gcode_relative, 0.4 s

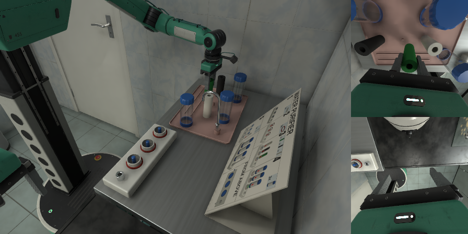R 466 -433 1065, 0 0 -100, 0 -100 0, 110. L 620 362 931, 0 0 -100, -25 -97 0, 37. Base. Camera 798 -483 1429, -30 72 -63, 93 38 -1

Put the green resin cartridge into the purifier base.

T1 G91 G1 X-0.3 Y0.0 Z0.1
T2 G91 G1 X-63.8 Y-64.1 Z11.7 A0.0 B0.0 C0.0 S27.8
